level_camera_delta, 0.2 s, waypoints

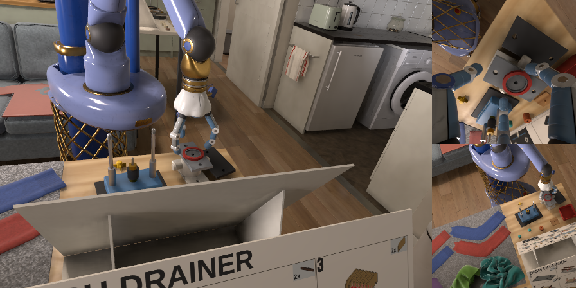R -20 403 667, 0 100 0, 48 0 -88, 79, tips 0 -48 147, 41 24 147, -41 24 147. Base. Camera 1285, 6 52 85, 99 -12 0

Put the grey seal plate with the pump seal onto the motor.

R500516499500500500501t500500500i500500500m500500500 B500500500
